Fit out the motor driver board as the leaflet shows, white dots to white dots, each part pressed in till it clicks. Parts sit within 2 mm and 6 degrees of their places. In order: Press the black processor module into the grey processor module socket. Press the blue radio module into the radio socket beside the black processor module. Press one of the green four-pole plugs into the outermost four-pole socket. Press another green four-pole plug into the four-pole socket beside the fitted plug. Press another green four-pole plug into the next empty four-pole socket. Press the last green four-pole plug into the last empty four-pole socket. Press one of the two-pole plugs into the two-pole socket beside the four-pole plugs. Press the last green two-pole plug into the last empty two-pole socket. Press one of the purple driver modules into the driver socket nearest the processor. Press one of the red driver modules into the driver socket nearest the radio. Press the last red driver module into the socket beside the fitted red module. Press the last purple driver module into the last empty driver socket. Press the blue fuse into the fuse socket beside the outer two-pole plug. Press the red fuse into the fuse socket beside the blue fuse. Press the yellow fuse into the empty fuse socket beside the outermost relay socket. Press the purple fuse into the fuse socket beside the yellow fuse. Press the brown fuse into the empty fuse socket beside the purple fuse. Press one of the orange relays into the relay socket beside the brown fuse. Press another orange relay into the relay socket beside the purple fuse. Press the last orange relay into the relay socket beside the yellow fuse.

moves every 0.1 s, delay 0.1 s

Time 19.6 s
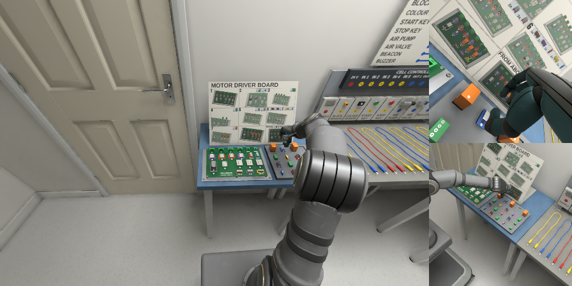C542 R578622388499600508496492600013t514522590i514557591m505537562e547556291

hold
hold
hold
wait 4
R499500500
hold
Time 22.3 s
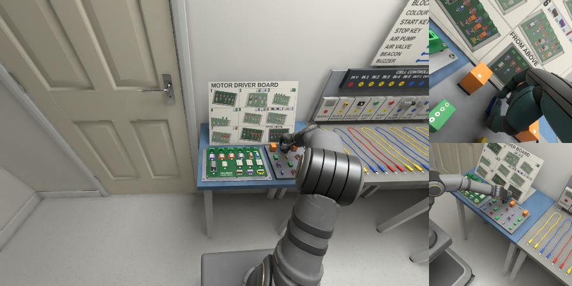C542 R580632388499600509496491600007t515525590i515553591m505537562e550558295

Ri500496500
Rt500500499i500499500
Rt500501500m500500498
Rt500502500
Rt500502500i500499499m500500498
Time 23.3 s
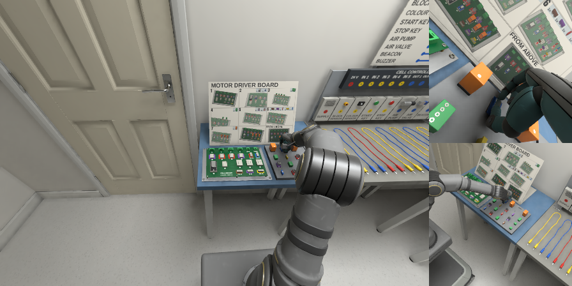C542 R580632388499600509496491600006t514525590i515551591m505537559e550558295

R500495500
R500492500
R500489500
R500485500
R499475500
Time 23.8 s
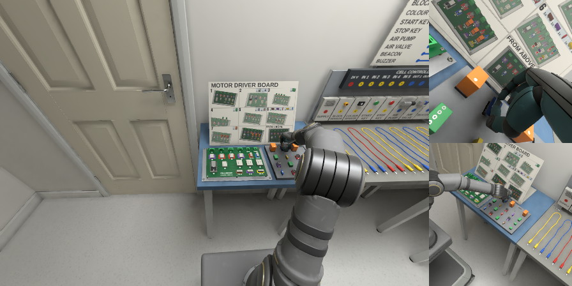C542 R580629388499600509496491600006t514525590i515550591m505537559e549558294

R495466499
R480463494499500501500
R463468488498500502500
R447478483498500503500
R440487481498500503500
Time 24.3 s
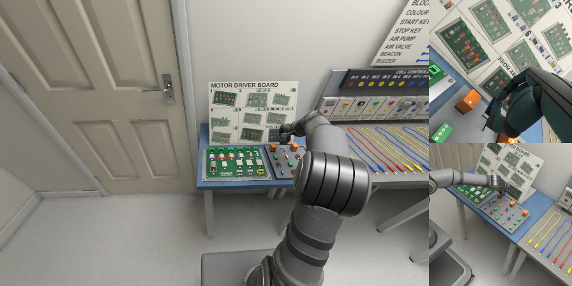C542 R572617386498600508496492600006t514525590i515550591m505537559e545555289

R438494480498500503500
R437499480498499503500i500499500
R437502480498499503500
R436505480498499503500
R437508479497500503500i500498500
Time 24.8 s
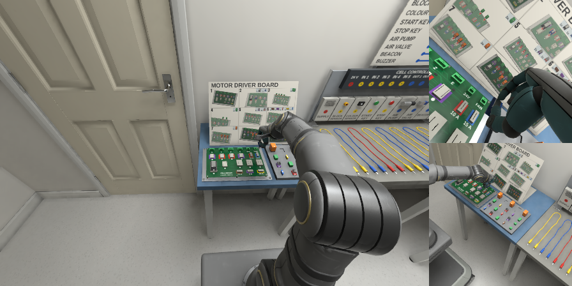C542 R543615376494600505496494600006t514525590i515550591m505537559e539549273

R437510480497500503500
R439513480498500503500
R441516481498500503500
R448519483498500503500
R457521486498500503500
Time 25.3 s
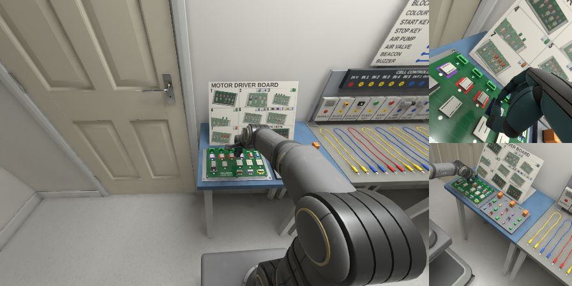C542 R518621365490600503496497600006t514525590i515550592m505537559e536550264

R472520491
R486517496
R496511499
R499505500
hold
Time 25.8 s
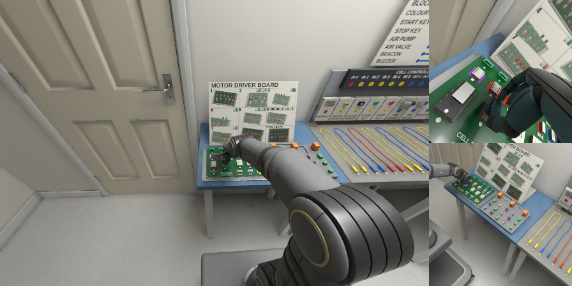C542 R509628362488599501496498600006t514525590i515550592m505537559e534550265

hold
hold
R502501501500501505500t500502499
R502502501500502508500i500497499m500500499
R502504501500502508500t500503499
R502504500i501497498
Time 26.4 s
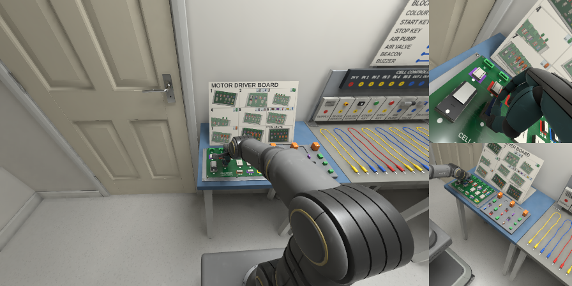C542 R509629362484599502497498600006t514525590i515550592m505537559e535550266

R501505500m500500499
R501505500
R500507499
R500508499
R500509500
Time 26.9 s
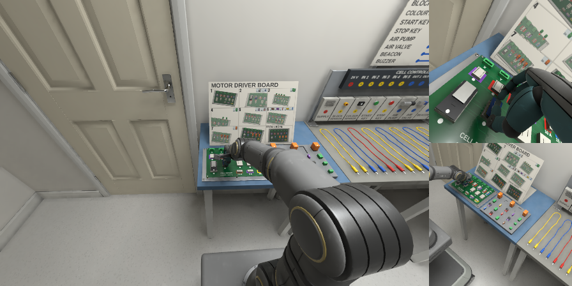C542 R509630362480598502498498600006t514526590i515551592m505537557e535550266

R500509502
R500510501
R500511501
R500511500
hold
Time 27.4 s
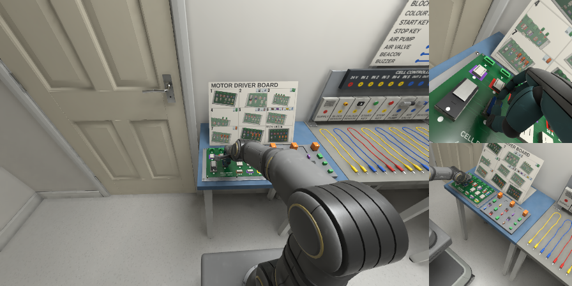C542 R509632362480598502498497600006t515525590i516551591m505537557e534550268

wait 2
R500504500
R500501500t500502500i500498500
R500500501t500501500i500499500
Rt500499500i500501500
R500500501t500498500
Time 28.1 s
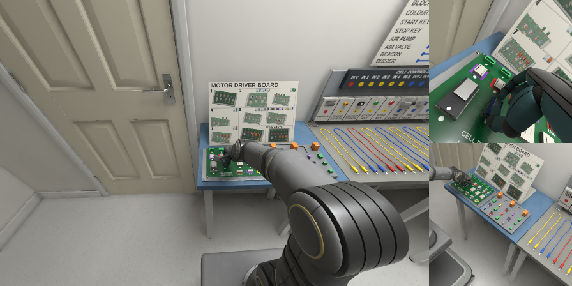C542 R509632362480598502498498600006t515525590i516551591m505537557e534550267

Rt500497500i500503500
Rt500497501i500503500
Rt500497500
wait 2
R500495500
R501488500
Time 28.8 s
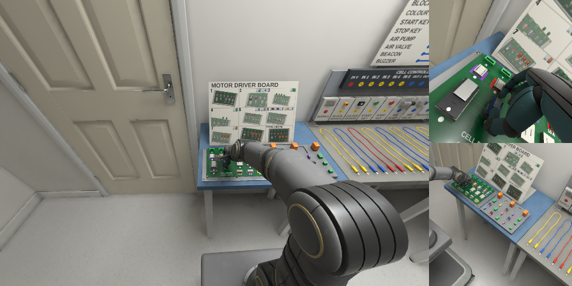C542 R509632362480598502498498600012t515521590i516554591m505537557e534550267

R501476500t499501500i499502500m500500501
R505467501m500500503
R520466503i499502501m500500504
R537472505t500500501
R547484507m500500502
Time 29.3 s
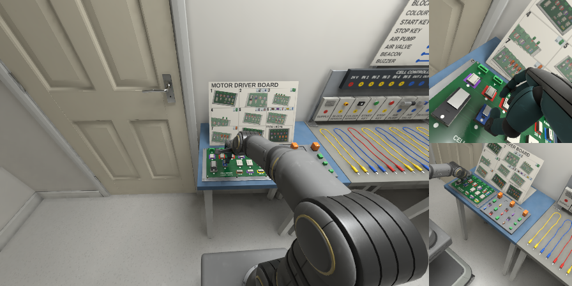C542 R511622362481598502498498600012t514522590i515556591m505536560e535550263

R547494507i500501500
R537501505m500500501
R526503504
R514502502
hold
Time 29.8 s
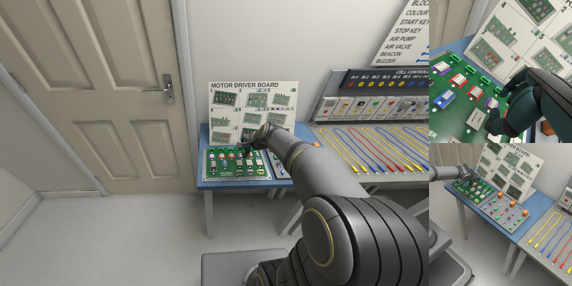C542 R528619364480598502498498600013t514522591i515557592m505536562e537550263

hold
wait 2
Rt500498503i499503505
Rt500490511i498513512
Rt501478514i498524513
Rt500474509i500524507
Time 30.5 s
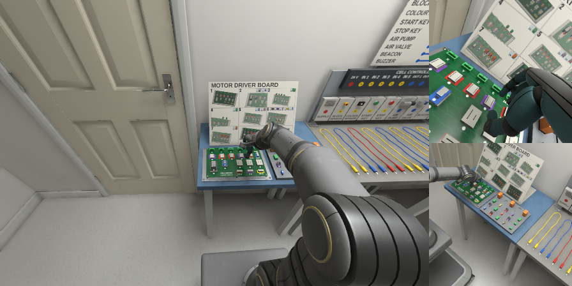C542 R529619364480598502498498600022t514516598i513566601m505536562e537550263

R501500501t499478502i500518500
Rt498488499
Rt498493499
Ri500502500
hold
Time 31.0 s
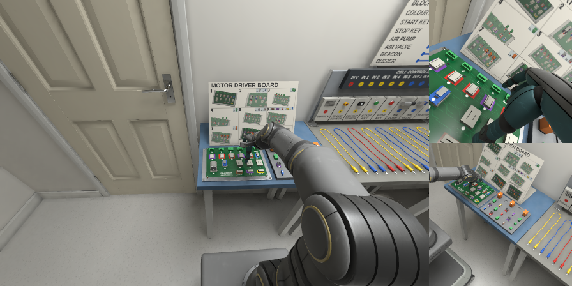C542 R529619364480598502498498600060t513490603i512588604m505536562e537550263

hold
R501499500500502500500t500503501i500492502
R502497500499504500500t500508502i500488502
R505495501499508499500t500511501i500489501
R509494502498512499500t500512501i500488500
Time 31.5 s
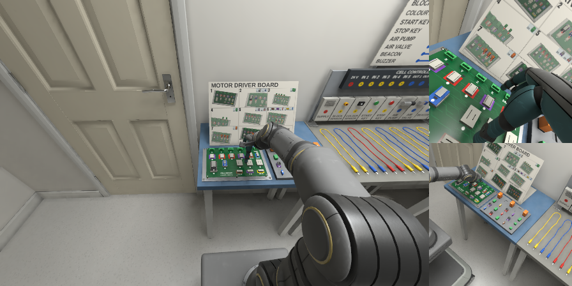C542 R529619364481598502501498600052t512494604i513580606m505536562e537550263

R514495502498517498500t500510500i500490500
R517496502498520498500t500510500i500489500
R519497503498522498500t500510500i500489500
R520497503497523498500t500509500i500488500
R520498503497523497500t500508500i500494500
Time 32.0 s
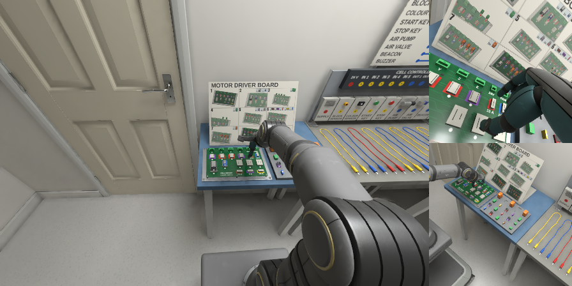C542 R535617365483599504526501596028t512510605i513564606m505536562e537550262

R521499503497523497500t500508500i500495500
R520499503498523497500t500503500
R521499504498523498500t501502499i501493499m500500499
R520500504498523498500t500503500i500498500m500500501
R520500503498523497500t500503499i500498499m500500501
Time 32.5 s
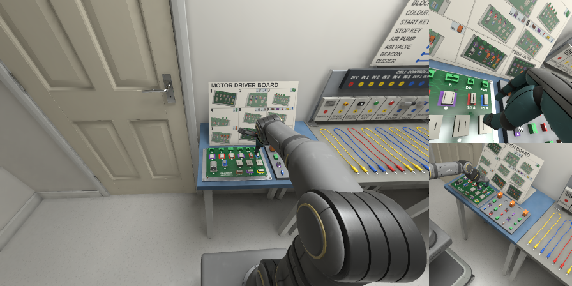C542 R544616366488599504557503582016t513517605i513555605m505536562e536550265

R520501503498523497500t500505499i500498499m500500499
R520501503498523497500t500501500i500501500m499500500
R520502503497523498500t500503500i500498500m500500499
R520502503497523498500m500500498
R520503503497523498500m500500497
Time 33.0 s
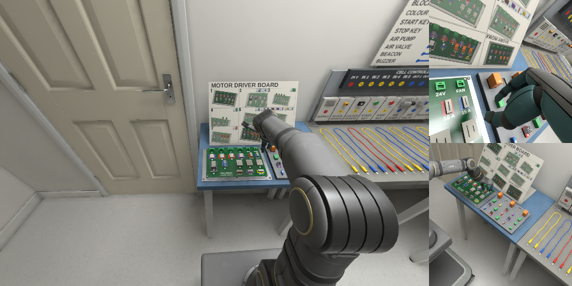C542 R552617368493600504581503559011t513521604i513554605m505536562e536551271

R520503503498523497500t500500501i500503500m500500501
R520504503498523497500t500499500
R520504503498523497500m500500502
R519506503497523498500m500500501
R518507503497522498500
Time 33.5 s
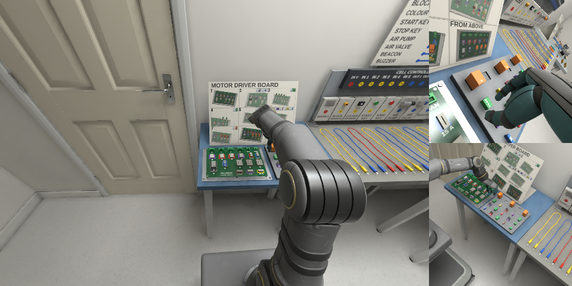C542 R562617372497600502596502529012t513522604i513556605m505536562e538552283

R515509503498520498500
R511511502498517498500
R506513501499512498500
R503513500499506499500
R501509500
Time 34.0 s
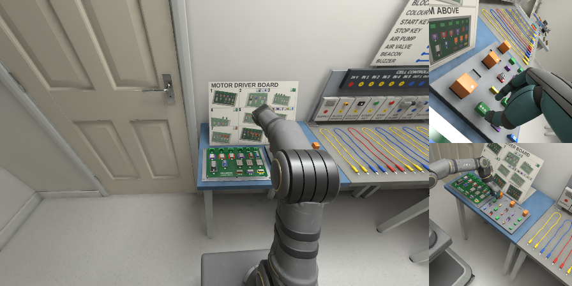C542 R567622373500600500600500504012t513522604i513556605m505536562e537556293

hold
hold
hold
R500505501
R500510501
R500515500
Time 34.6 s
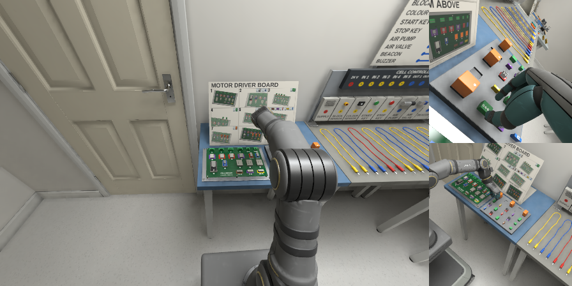C542 R568624373500600499600500504012t513522604i513556605m505536562e537557294

R501515500
R501512500
R500508500
R500504500
hold
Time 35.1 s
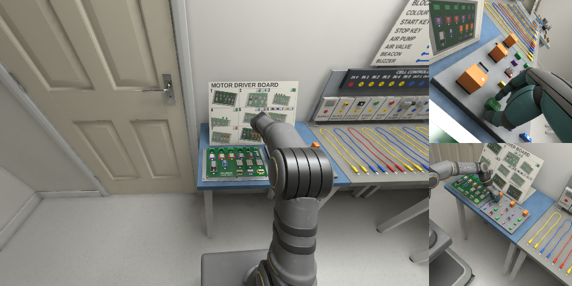C542 R568629373500600499600500504012t513522604i513556605m505536562e537557295

hold
Rt500502500i500499500
Rt500505500i500497500
hold
Rt500504500i500497500
Rt500504500i500497500
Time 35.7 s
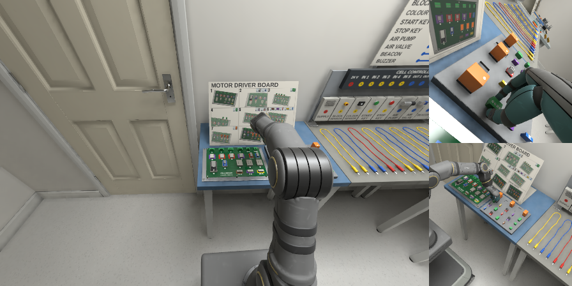C542 R568629373500600499600500504006t513526604i513554605m505536562e537558295

Ri500497500
Rt500502500i500497500
Rt500502499i500498499
Rt501506498i501494498m500500498
Rt501510497i501491497m500500497
hold
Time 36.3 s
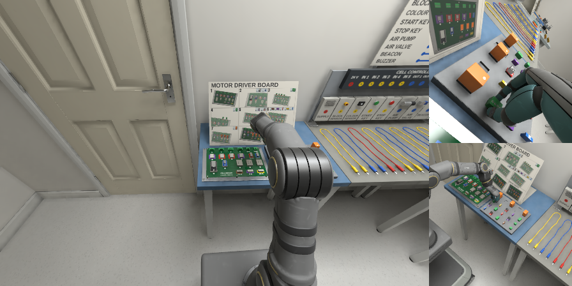C542 R568629373500600499600500504004t513528604i513552605m505536562e537558295

Rm500500497
Rt500510497i501491497m500500497
hold
Rm500500497
hold
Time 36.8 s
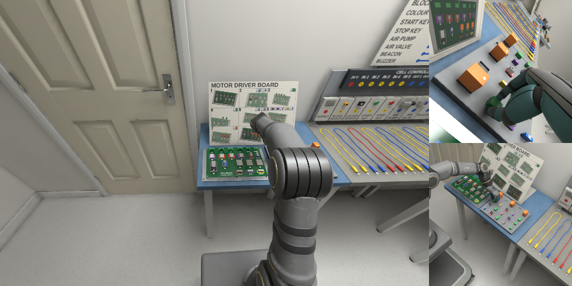C542 R568629373500600499600500504003t513529604i513552605m505537557e537558295

hold
R500495500t501509497m500500498
R500489500500499500500
R496483501501495500500
R490480502500490500500m500501498
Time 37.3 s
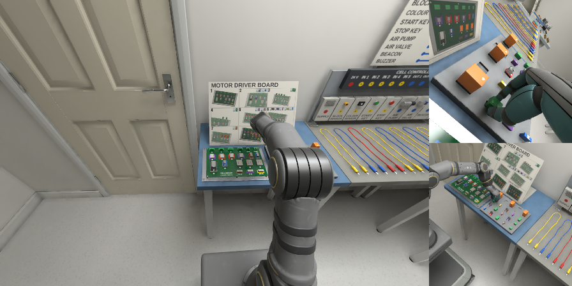C542 R567628373500600499600500504003t512529604i513552605m506537554e537557295

R481480504500484500500
R472482505500480500500
R466486506500478500500
R463489507500477500500
R462492507500477500500
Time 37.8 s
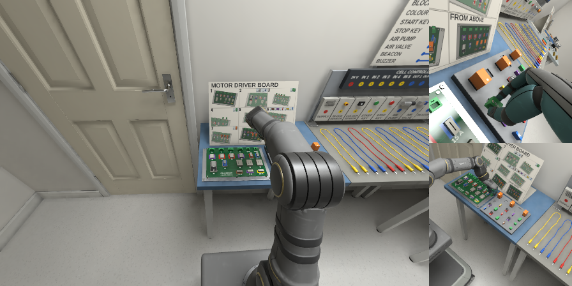C542 R559621375500600500597500526003t512529604i513552605m506538553e536554289

R462494507500476500500
R462495507500476500500
R461496507500476500500
R461497507501477500500
R461498507501477500500
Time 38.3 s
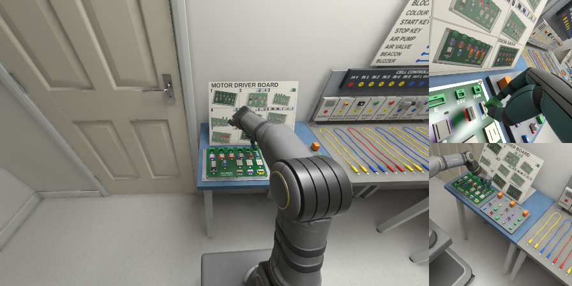C542 R543618377501600500582499557003t512529604i513552605m506538553e535553285

R461499507501476500500
R462499508500476500500
R462500508500476500500
R461500508500477500500
R461501507500476500500
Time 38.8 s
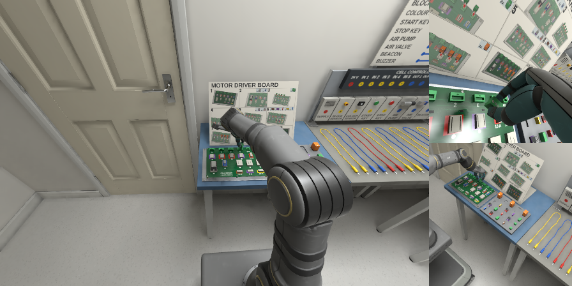C542 R527617380502600501558498581003t512529604i513552605m506538553e533552284

R461502507500476500500
R462503507500476500500
R462504507500477500500
R462506507500477500500
R463507507500477501500
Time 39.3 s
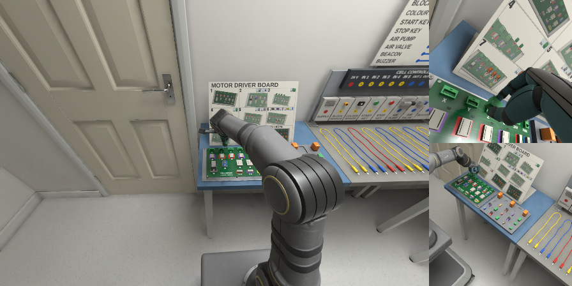C542 R508619383502600501524498597003t512529604i513552605m506538553e532553286

R468510506501479501500
R474512505501482501500
R484513503501488500500
R492512501500493500500
R498508500
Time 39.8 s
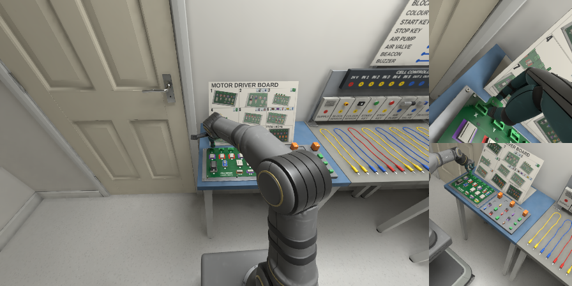C542 R497623385501600502498498600003t512529604i513552605m506538553e531555290

R500504500
hold
hold
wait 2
R502501500499500501500
R502503501498500501500
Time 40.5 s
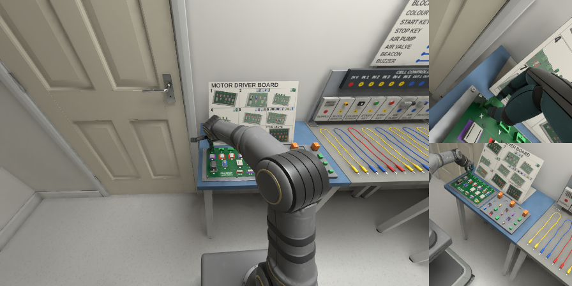C542 R496625385501600502497498600003t512529604i513552605m506538553e531555290

R502505501
R501505501
hold
hold
R501502500
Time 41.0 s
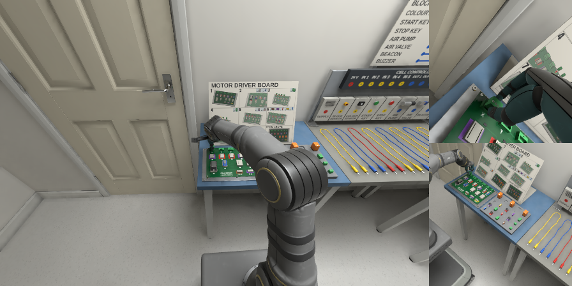C542 R495627382500600501497499600003t512529604i513551605m506538553e529557288

hold
hold
R501505500t502513496i502488496m500500501
R501509500t504524489i505477489
R501512500t506535481i507468481
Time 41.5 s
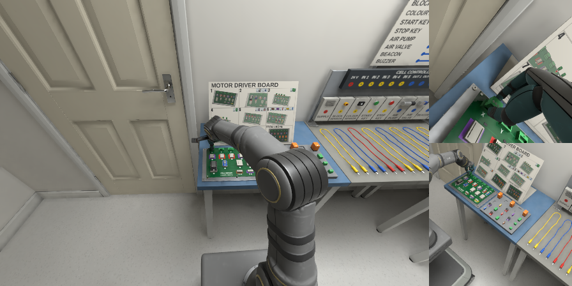C542 R495628382500600501497499600003t512529604i513551605m506538553e529557287

R501513501t505534480i507468480
hold
R501510501i507468481m500500499
hold
hold
